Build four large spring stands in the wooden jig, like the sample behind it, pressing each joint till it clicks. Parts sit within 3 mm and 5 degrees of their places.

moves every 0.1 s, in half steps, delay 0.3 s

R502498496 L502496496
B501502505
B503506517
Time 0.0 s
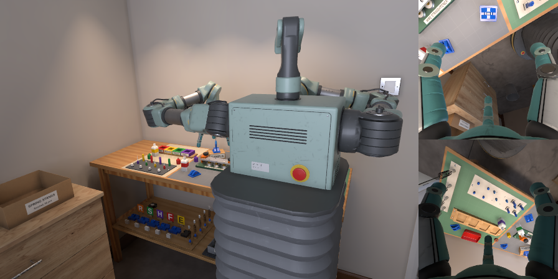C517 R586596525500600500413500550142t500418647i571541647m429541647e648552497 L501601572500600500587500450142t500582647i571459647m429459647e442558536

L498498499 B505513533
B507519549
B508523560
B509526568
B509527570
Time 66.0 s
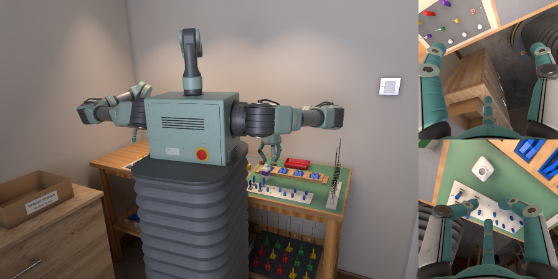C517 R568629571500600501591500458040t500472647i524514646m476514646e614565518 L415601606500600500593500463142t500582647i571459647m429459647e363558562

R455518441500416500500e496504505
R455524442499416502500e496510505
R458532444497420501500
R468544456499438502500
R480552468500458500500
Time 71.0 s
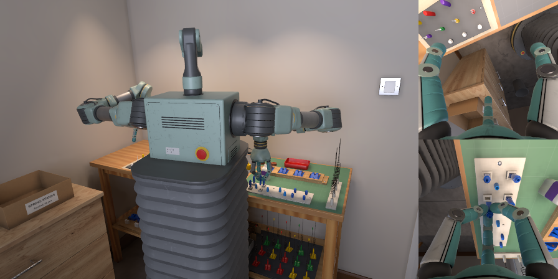C517 R553642553500600500586500551006t500491645i511506646m489505645e612568519 L415601606500600500593500463142t500582647i571459647m429459647e363558562

R490466631
R506482639
R527492637
R548498635e450498547
R568502626e457506537
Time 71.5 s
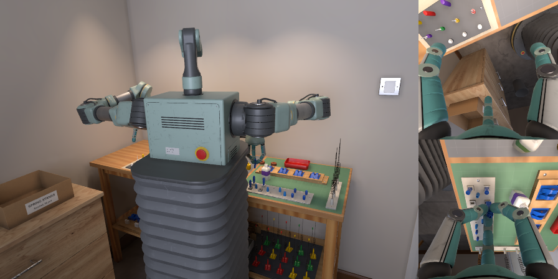C517 R549627573500600500586500551006t500491645i511506646m490506646e606558530 L415601607500600500593500463142t500582647i571459647m429459647e363558562

R584508614
R594520599
R599534579
R586550555
R560564532
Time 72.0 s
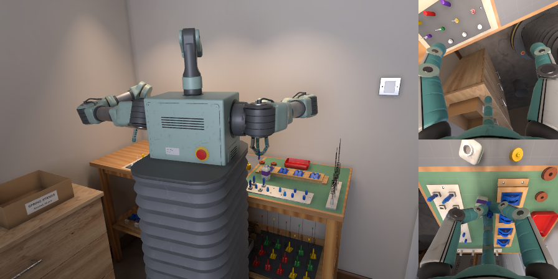C517 R558628597500600499586500551006t500492645i511506646m490506646e596557539 L415601606500600500593500463142t500582647i571459647m429459647e363558562

R534560512
R514538503
R505516498t500511494i483492489m516492490
hold
hold
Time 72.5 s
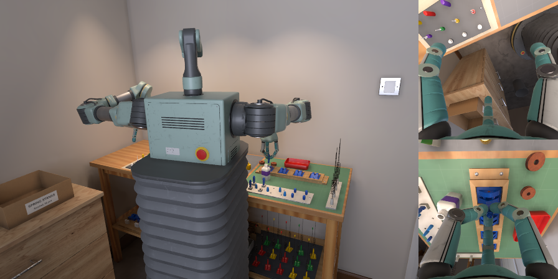C517 R574639609500600500586500551006t500492645i511506646m490506646e591563542 L415601606500600500593500463142t500582647i571459647m429459647e363558562

hold
R502498496500498500500t500514492i480491487m520491487
R502502496500496500500t500520487i473487479m527486479
R500508496502492501500i472486478m528486478
R498512495t500520487
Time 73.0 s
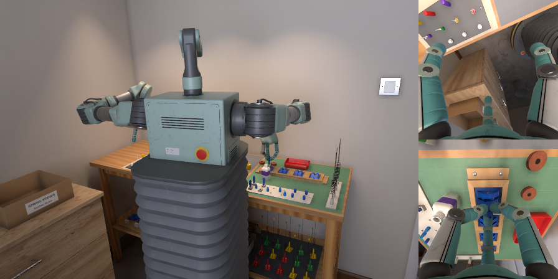C517 R574640609500600500586500551006t500491645i511506646m489506646e591564542 L415601606500600500593500463142t500582647i571459647m429459647e363558562

R500512496i472485478
R500512496500498500500
R502512496
R500512496
R500512496
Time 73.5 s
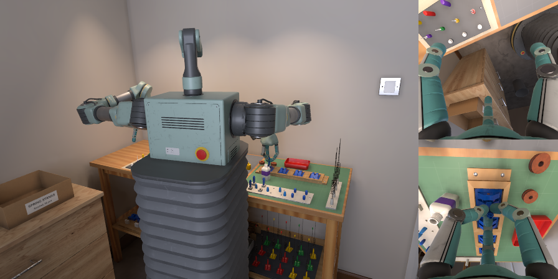C517 R574642609500600501584500554004t500493645i510506645m490505645e591566542 L415601606500600500593500463142t500582647i571459647m429459647e363558562

R500512496
R498512495
R498512495
R500512496
R500514496
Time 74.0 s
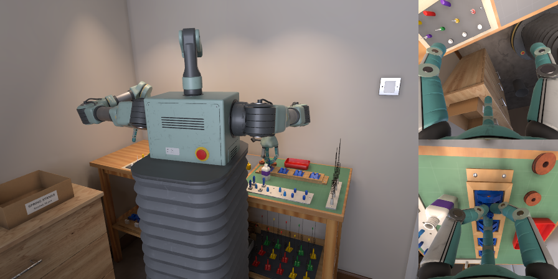C517 R574645609500600500584500554004t500493645i510506645m490505645e590567542 L415601606500600500593500463142t500582647i571459647m429459647e363558562

R503516495
R503520495
R503524495t500519488m528488480
R503528493
R503532493t500520487i473484479m526485480
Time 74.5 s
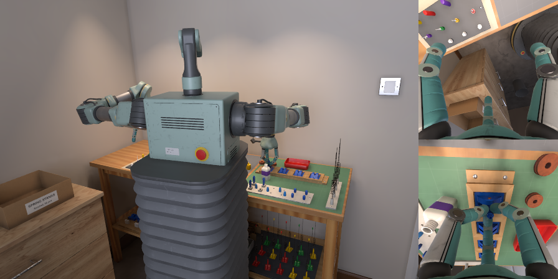C517 R573647609500600501584500554004t500493645i510506645m490505645e590569542 L415601606500600500593500463142t500582647i571459647m429459647e363558562

R501496498
R503496499
hold
hold
hold
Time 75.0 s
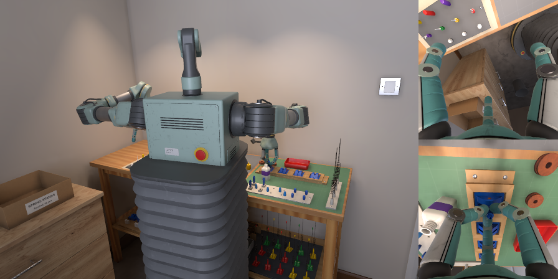C517 R574647609500600501584499554004t500493645i511506645m490504644e589569542 L415601606500600500593500463142t500582647i571459647m429459647e363558562

hold
R500500496t500511494i485492491m515493491
R500498496t500499500i499500500m500499500
Rt500498500i501500500m499500500
R500494496t500498500i502501500m498501500
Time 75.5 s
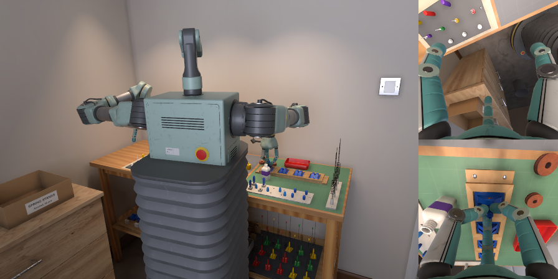C517 R574647609500600500584500555004t500492645i510506645m490504644e589568542 L415601606500600500593500463142t500582647i571459647m429459647e363558562

R500480496t500497499i503501499m498502499
R500460496t500490500i507504500m493505500
R501430494t500489501i508505501m492506501
R497412488i505504501m495505501
R487406472500496500500t500496501m498503501
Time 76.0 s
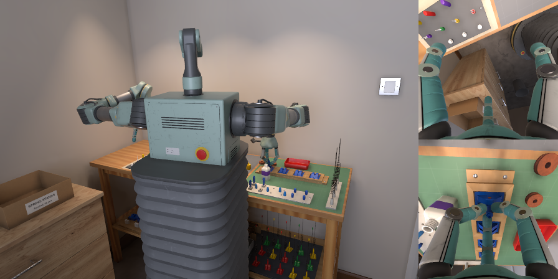C517 R574646609500600500584500555011t500488645i513507645m487506645e590568542 L415601607500600500593500463142t500582647i571459647m429459647e363558562

R473416451499490502500i501501501m499501501
R455438423499484502500t500499500
R442462400499480502500
R433482387500478500500
R431496382500478500500e538502463
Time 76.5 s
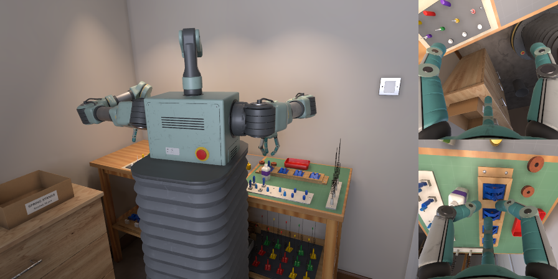C517 R571630604500600500582500557029t500478647i520512646m480511646e595558540 L415601606500600500593500463142t500582647i571459647m429459647e363558562

R429504381500478500500e527512471
R428510378499476502500
R427514380499476502500
R430522384499476502500
R436536393498480499500
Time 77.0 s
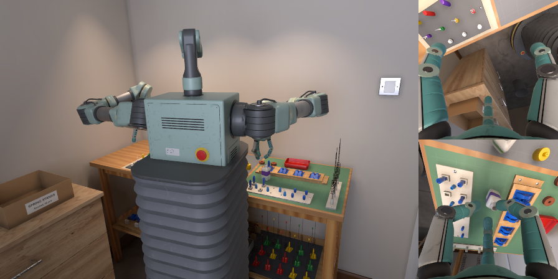C517 R557627582500600501573499569030t500477646i520512647m480511647e604555532 L415601606500600500593500463142t500582647i571459647m429459647e363558562

R448548410498484499500
R464562438498488499500
R480566464
R493550483
R499528493
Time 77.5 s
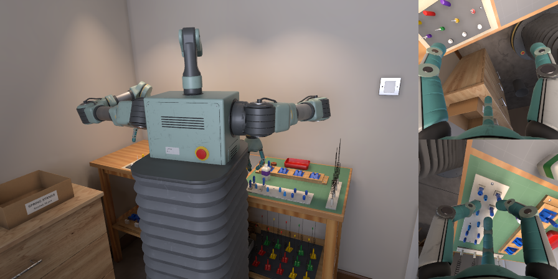C517 R544634561500600500562499579030t500477646i520512647m480511647e605559530 L415601606500600500593500463142t500582647i571459647m429459647e363558562

R500510496
hold
hold
hold
hold
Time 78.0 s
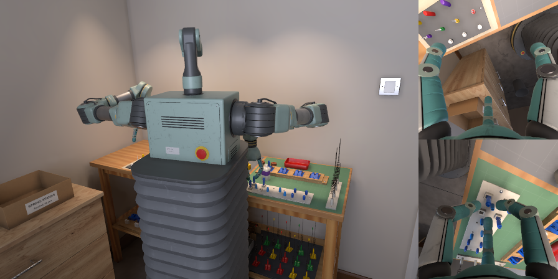C517 R542642558500600500560500580030t500477646i520512647m480511647e604565530 L415601606500600500593500463142t500582647i571459647m429459647e363558562

R501514498
R500530500501500503500
R498540499
R499538497
R501524498
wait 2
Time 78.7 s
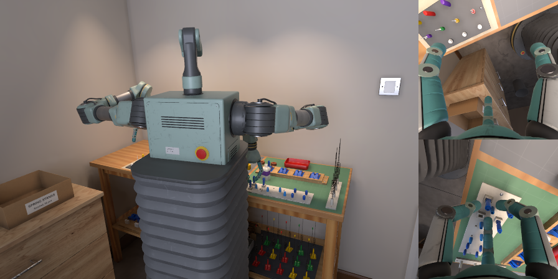C517 R542646559499600500560500580030t500477646i520512647m480511647e604568530 L415601606500600500593500463142t500582647i571459647m429459647e363558562

hold
hold
Rt500504500i495497500m504498500
hold
Rt500504500i495497500m504498500
Rt500504500i495497499m505498500
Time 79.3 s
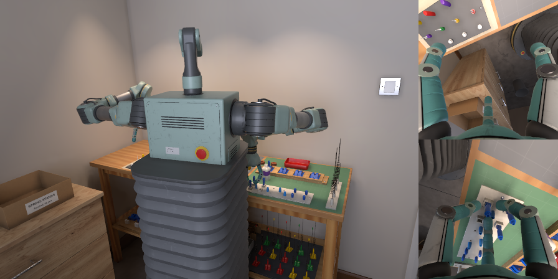C517 R542649559499600500560500580030t500477646i520512647m480511647e603570529 L415601606500600500593500463142t500582647i571459647m429459647e363558562

Rt500504500i495497500m504498500
Rt500504500i495497500m505498500
Rt500504500i496497500m505497500
Rt500504500i497498500
Ri499499499m502499499
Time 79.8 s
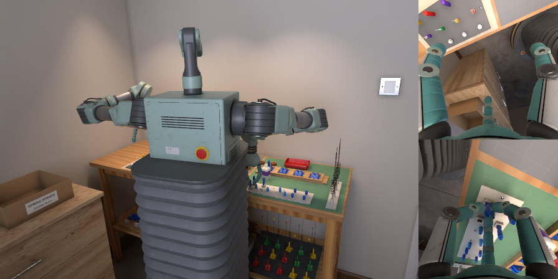C517 R542649559499600500560500580015t500484646i513508647m486508647e603570529 L415601606500600500593500463142t500582647i571459647m429459647e363558562

Rt500504498i492496496m506496496
Rt500509495i486492491m513492492
Rt500513493i482490488m517490489
Rt500512493
Ri484491490
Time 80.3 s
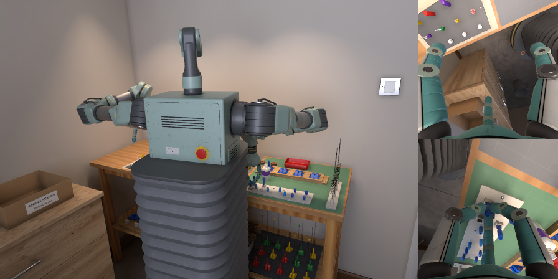C517 R542649559499600500560500580009t500487647i510506647m489507647e603570529 L415601606500600500593500463142t500582647i571459647m429459647e363558562

hold
hold
R501486498
R501466498
R505444498
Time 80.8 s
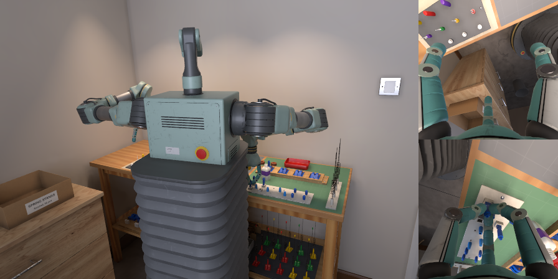C517 R542649559499600500560500580006t500488646i508505646m490506646e603570529 L415601606500600500593500463142t500582647i571459647m429459647e363558562

R511426496
R535420497
R572428499e544450455
R605446509
R625464521
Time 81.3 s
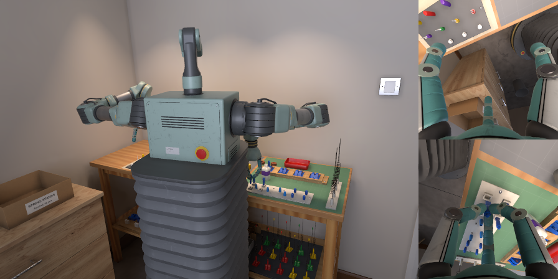C517 R543641559499600500560500580006t500488646i508505646m490506646e605566529 L415601606500600500593500463142t500582647i571459647m429459647e363558562

R633478538
R631488555
R623494571
R614498586
R601500603501500498500
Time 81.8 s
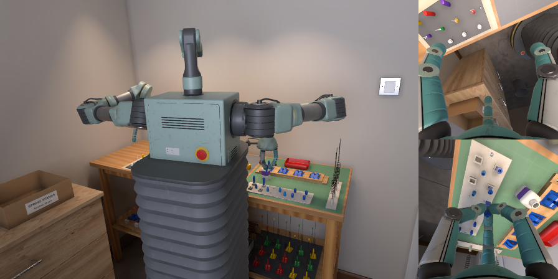C517 R564632563499600500560501580006t500488646i508505646m490506646e615557518 L415601606500600500593500463142t500582647i571459647m429459647e363558562

R587502614
R569508618
R553518619
R535530602i485491490m515490490
R520544572
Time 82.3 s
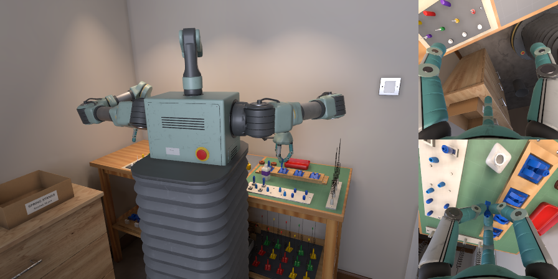C517 R586632583499600500560501580006t500488646i508505646m490506646e614554518 L415601606500600500593500463142t500582647i571459647m429459647e363558562

R508544539
R504530515
hold
R501502498
hold
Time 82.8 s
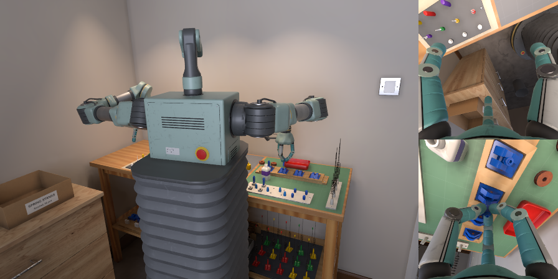C517 R591638599499600500560501580006t500488646i508505646m490506646e603560532 L415601607500600500593500463142t500582647i571459647m429459647e363558562

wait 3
R499498497
hold
hold
R500500496500504500500t500518489i478487483m523486483
R502504496500508500500t500522486i474485479m526484479
R503508495500510500500m527484478
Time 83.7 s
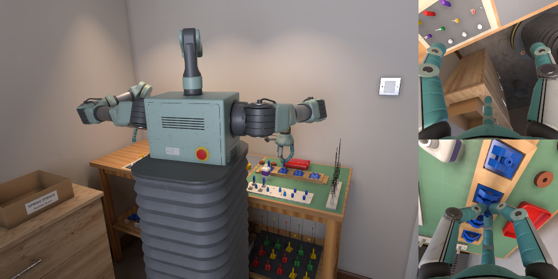C517 R591640600500600500560500580006t500488646i508505646m490506646e603561532 L415601606500600500593500463142t500582647i571459647m429459647e363558562

R502510496
R502512496
R500512496
R500514496
R499514497
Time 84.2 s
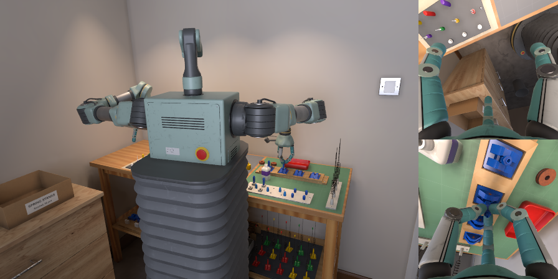C517 R592642600500600500564500577005t500489645i508505645m491505646e602562533 L415601606500600500593500463142t500582647i571459647m429459647e363558562

R501514498
R501512498
R502512496
R502512496
R503514495
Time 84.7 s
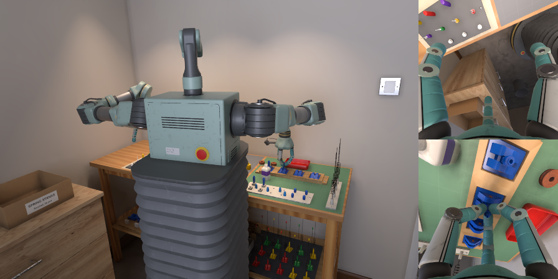C517 R591645600500600500564500577005t500489645i508505645m491505645e602564533 L415601606500600500593500463142t500582647i571459647m429459647e363558562

R501518494
R502522492
R502526492
R503530493
R501500498500500500500i473484478
